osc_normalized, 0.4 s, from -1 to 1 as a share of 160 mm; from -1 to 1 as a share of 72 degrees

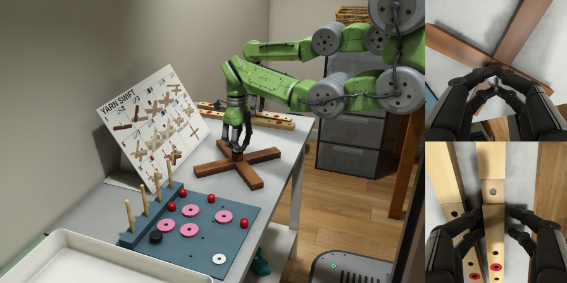R 540 -331 20, 0 1 -100, -13 -99 -1, 39, tips 18 -27 147, 18 27 146, -18 27 146, -18 -26 146. L 488 38 75, 0 0 -100, -36 -93 0, 0, tips 19 3 146, 18 -8 147, -18 -5 146, -18 6 146. Base. Camera 143 1050 703, 34 -80 -49, -93 -36 -5

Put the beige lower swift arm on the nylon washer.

[0.000, 0.000, 0.000, 0.000, 0.000, 0.000, 0.38, 0.000, 0.000, 0.000, 0.000, 0.000, 0.000, 0.000, 0.000, 0.000, 0.000, -0.005, 0.007, 0.002, 0.001, -0.022, 0.000, 0.000, 0.000, 1.00, 0.000, 0.000, 0.000, 0.000, 0.000, 0.000, 0.000, 0.000, 0.000, 0.000, 0.000, 0.000, 0.000, 0.000, 0.000]
